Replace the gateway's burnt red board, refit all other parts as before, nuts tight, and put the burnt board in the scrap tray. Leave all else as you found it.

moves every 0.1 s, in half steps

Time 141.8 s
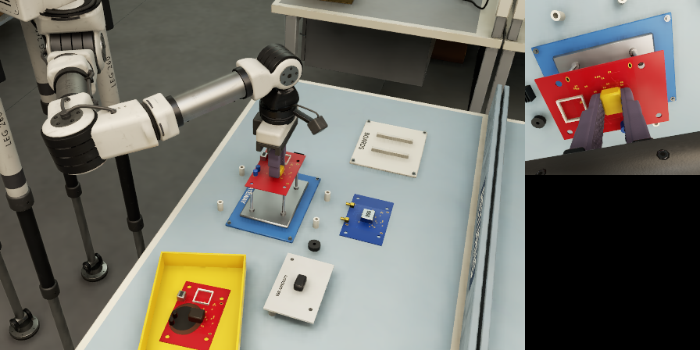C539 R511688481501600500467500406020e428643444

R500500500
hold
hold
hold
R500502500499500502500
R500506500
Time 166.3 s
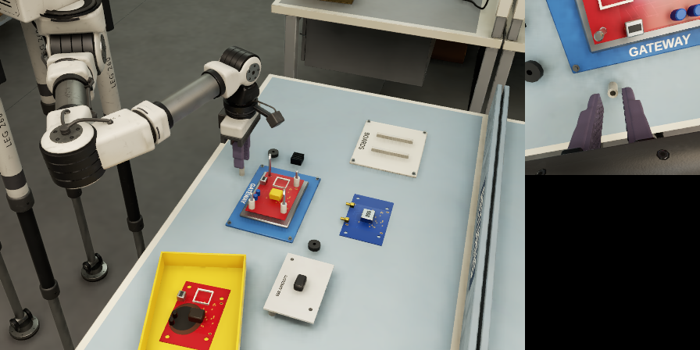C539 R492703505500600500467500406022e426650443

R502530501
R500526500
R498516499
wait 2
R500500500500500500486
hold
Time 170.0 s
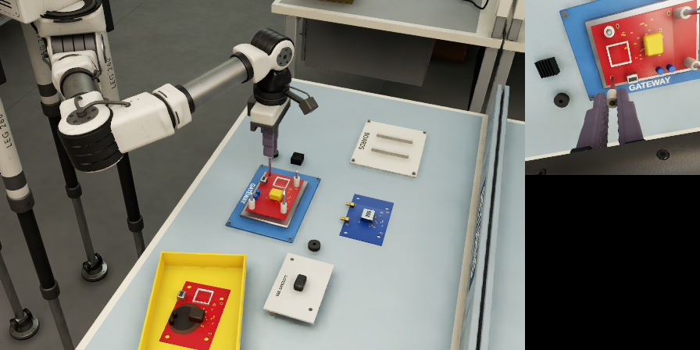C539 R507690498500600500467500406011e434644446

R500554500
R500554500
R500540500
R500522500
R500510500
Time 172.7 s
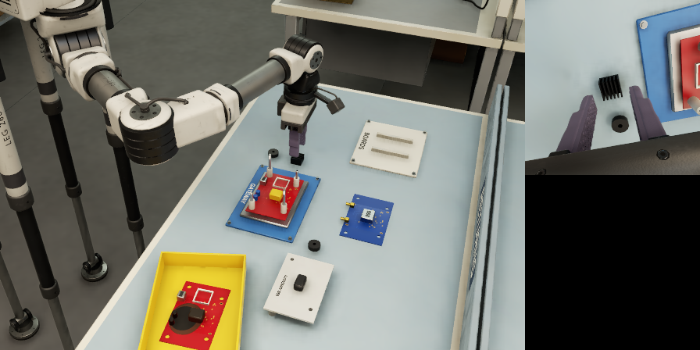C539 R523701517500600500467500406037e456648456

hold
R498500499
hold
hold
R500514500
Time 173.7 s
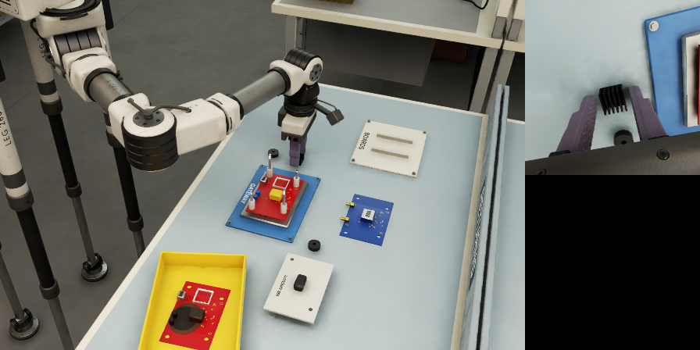C539 R523708517500600500467500406037e456651456

hold
R500500500500500500481
hold
hold
hold
hold
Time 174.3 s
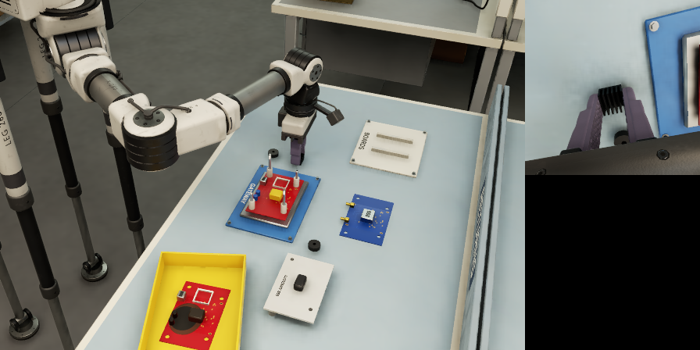C539 R523708517500600500467500406024e456651456

hold
R500498500
R500492500
R499484497
R493472483
R486466466
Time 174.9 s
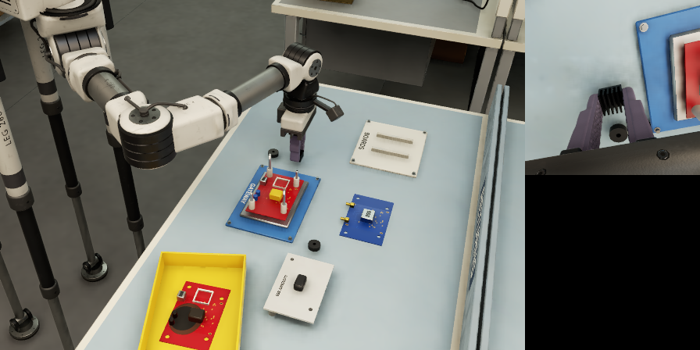C539 R522704514500600500467500406024e455649455

R478468442
R472476423
R468488417e434504467
R469496424
R478504442
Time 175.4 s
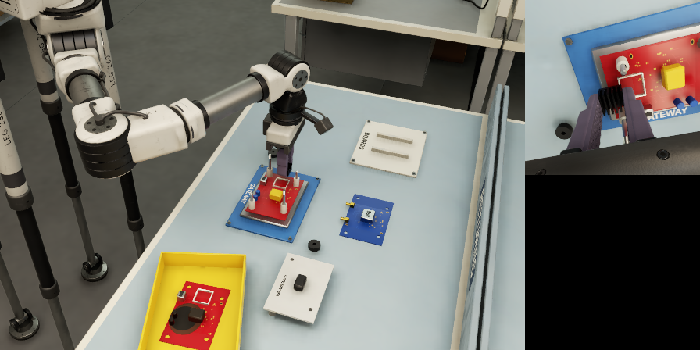C539 R515700495501600500467500406024e439648447

R486508461
R494506481
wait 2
R500500500
hold
R501502498
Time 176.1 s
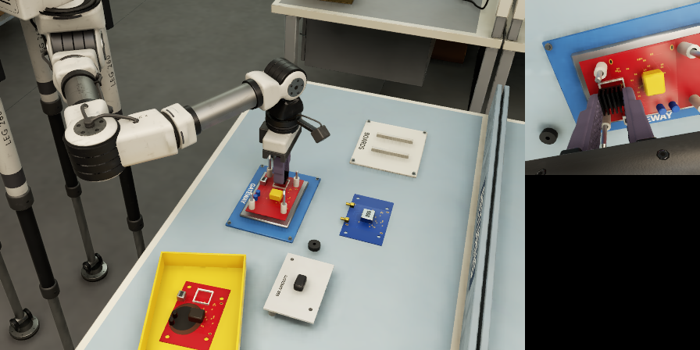C539 R513701491500600500467500406024e435648446

R502504496
R501508498
R500508500
R500508500
R500508500
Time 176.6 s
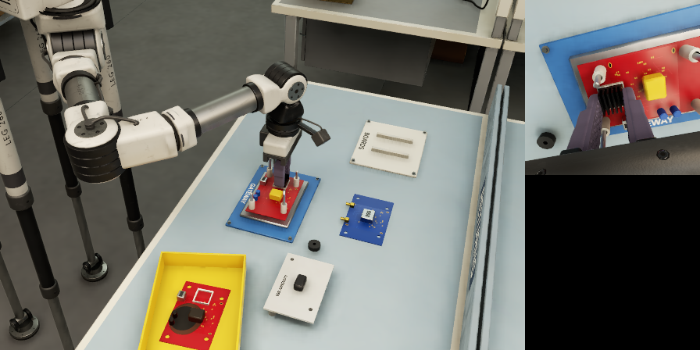C539 R514702491500600500467500406024e435649446

R500506500
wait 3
R500502500
R500502500500500500514
hold
hold
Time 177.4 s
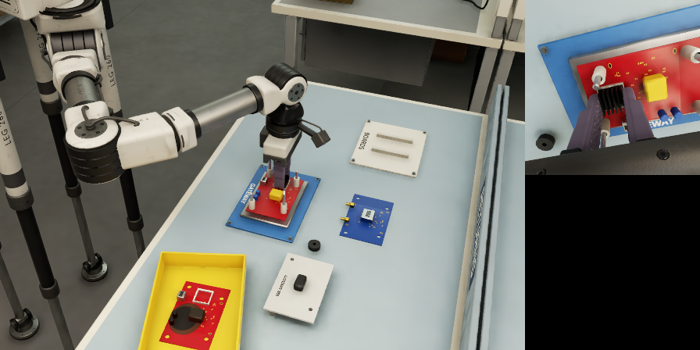C539 R514703491500600500467500406026e435649446

hold
R500498500
R500484500
R503468499500500500504
R514460494
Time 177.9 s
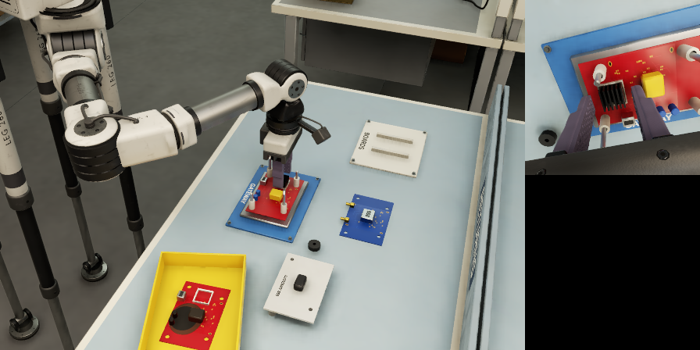C539 R514700491500600500467500406042e435648446

R530460486
R553474475
R574490465
R586504458
R587512457500500500500
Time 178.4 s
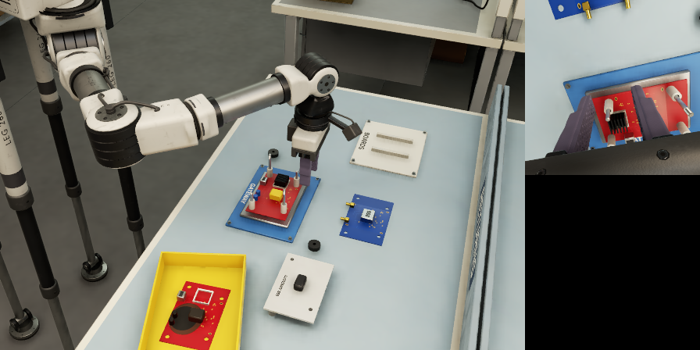C539 R529694484500600500467500406042e445644450

R587520457
R586526458500500500500
R582526461
R576526465
R559522472
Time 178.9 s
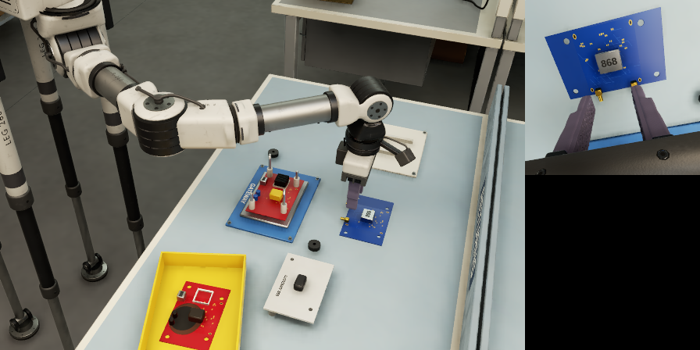C539 R552700473499600501467500406042e462646461

R539516480
R519508489
hold
hold
R503514499
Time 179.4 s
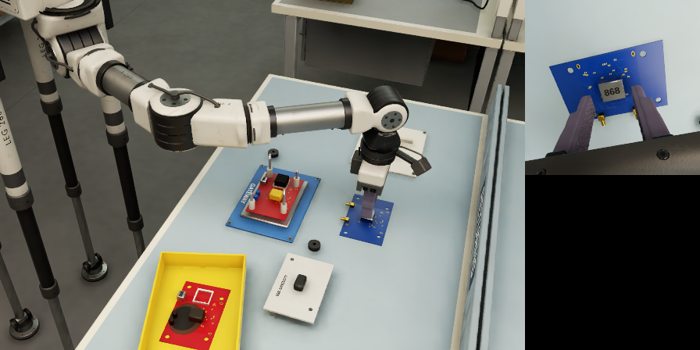C539 R557702470500600500467500406042e466647464

R503526499
R502532501
R500528500
R500516500
hold
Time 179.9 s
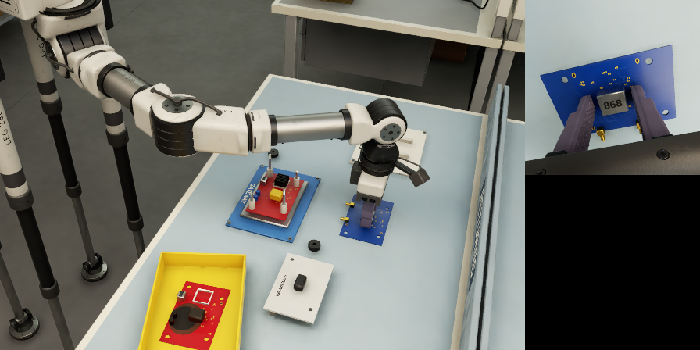C539 R557708470500600500467500406042e467650465

hold
R500500500500500500479
hold
hold
hold
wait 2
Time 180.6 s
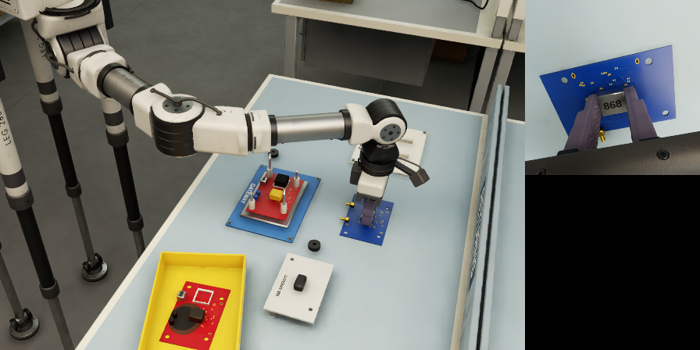C539 R557709470500600500467500406027e467650465

hold
R500492500
R497482501
R485460504
R468442506
R444436514e450478461
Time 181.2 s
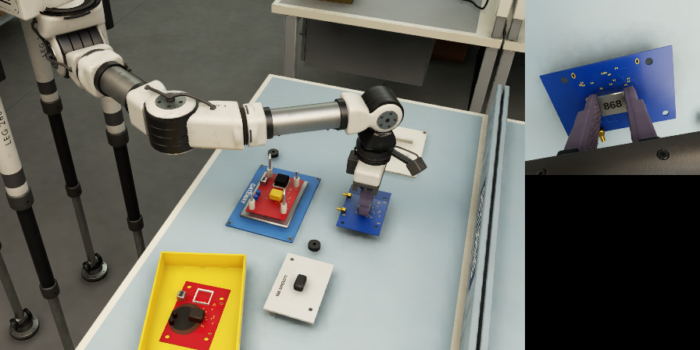C539 R554701471500600500467500406027e464646462

R425440520
R412448523
R407454525
R401464526
R401472526
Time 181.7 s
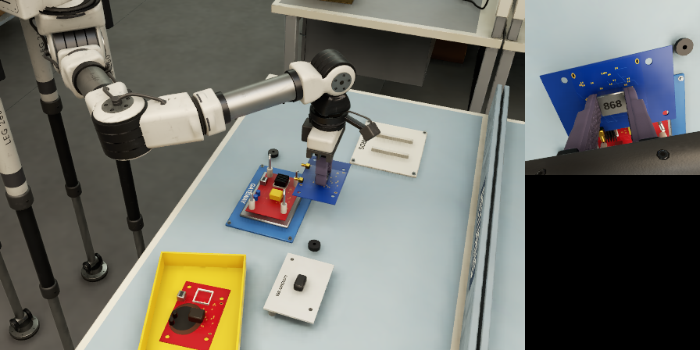C539 R533688476501600499467500406027e444641450

R404482525502500501500
R411494525
R435510518
R461520511
R484516505500500500500
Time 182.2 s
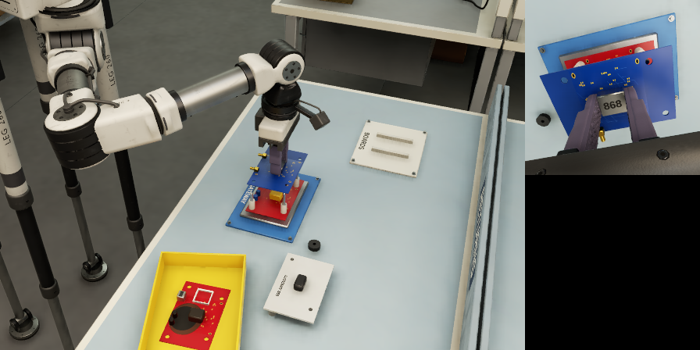C539 R512687482501600500467500406027e429641444

R495506502
hold
hold
R501504498
R503508499501500503500
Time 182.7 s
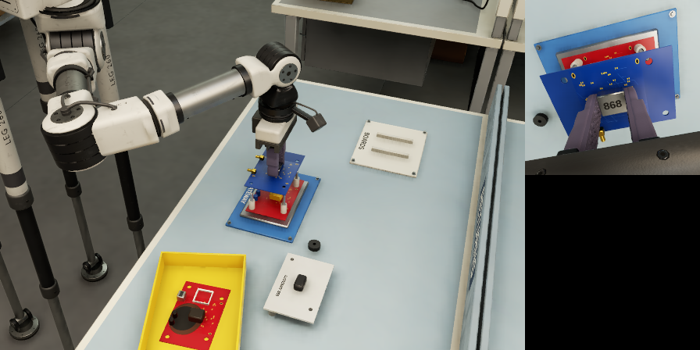C539 R510688483501600500467500406027e428642444

R503510499
R500512500
R500508500
hold
R500500500
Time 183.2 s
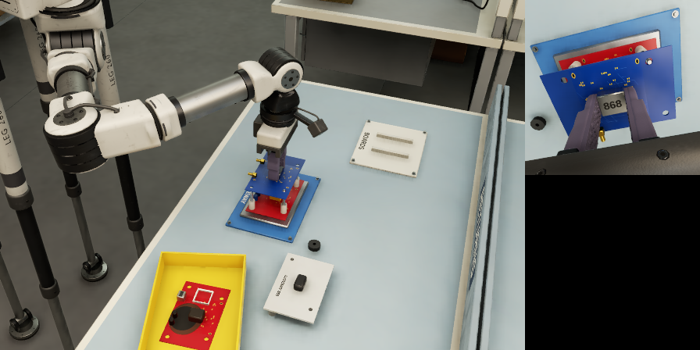C539 R510691482500600500467500406027e429643444

hold
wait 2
R500514500
R500530500
R500536500
R500532500e501524498
